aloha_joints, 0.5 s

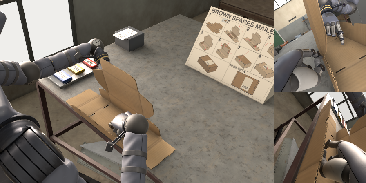R joints 20 29 -29 118 56 -73 -48, 466 -73 732, 35 8 -93, 7 99 11, 0, tips 32 78 94, 29 110 121, 5 40 64, -10 38 58, -22 38 54. L joints 52 21 -31 52 99 -96 -75, 572 132 753, -21 -38 -90, 5 92 -40, 0, tips 32 -78 95, 31 -105 123, 6 -40 64, -10 -37 59, -22 -38 54. Torso joints 548. Base. Camera -80 -682 1565, 56 56 -61, 72 -70 1
[0.910, 0.375, -0.545, 0.913, 1.726, -1.678, -1.317, 0.00, 0.032, -0.078, 0.095, 0.031, -0.105, 0.123, 0.006, -0.040, 0.064, -0.010, -0.037, 0.059, -0.022, -0.038, 0.054, 0.352, 0.501, -0.503, 2.058, 0.973, -1.272, -0.835, 0.00, 0.032, 0.078, 0.094, 0.029, 0.110, 0.121, 0.005, 0.040, 0.064, -0.010, 0.038, 0.058, -0.022, 0.038, 0.054, 0.548, 0.000, 0.000, 0.000]

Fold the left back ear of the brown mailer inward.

[0.854, 0.392, -0.446, 0.839, 1.768, -1.567, -1.406, 0.00, 0.032, -0.078, 0.095, 0.031, -0.106, 0.122, 0.006, -0.040, 0.064, -0.010, -0.037, 0.059, -0.022, -0.038, 0.054, 0.362, 0.501, -0.527, 2.046, 0.946, -1.296, -0.836, 0.00, 0.032, 0.078, 0.094, 0.034, 0.095, 0.125, 0.005, 0.039, 0.065, -0.010, 0.038, 0.058, -0.021, 0.038, 0.054, 0.547, 0.000, 0.000, 0.000]
